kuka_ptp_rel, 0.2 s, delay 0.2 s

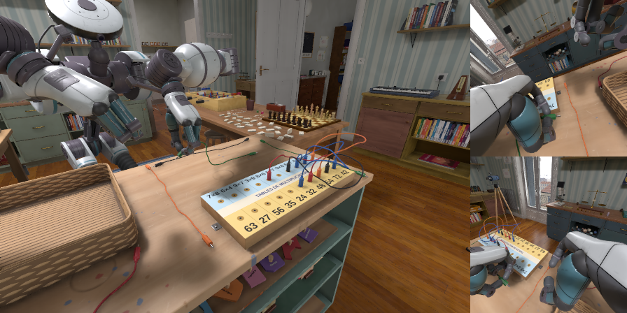R joints 137 69 -91 111 88 -53 55, 765 -252 228, 0 48 -88, 100 0 0, 11, tips 24 36 133, 26 81 135, 9 54 93. L joints 134 25 -94 107 61 -75 84, 755 -103 135, -1 -11 -99, -100 10 -1, 0, tips 24 -43 134, 28 -68 136, 8 -56 78. Torso joints 282. Camera 1193 -467 372, -53 74 -41, 82 58 -2

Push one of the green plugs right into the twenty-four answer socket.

R: PTP_REL {A1 -0.18, A2 -0.03, A3 -0.11, A4 -0.02, A5 -0.11, A6 0.17, A7 0.02}
R: GRIP(11.6)
L: PTP_REL {A1 1.66, A2 -3.60, A3 -2.99, A4 -7.62, A5 -0.22, A6 -3.16, A7 -6.47}
L: GRIP(0.3)
SET_torso({t1 1.8})
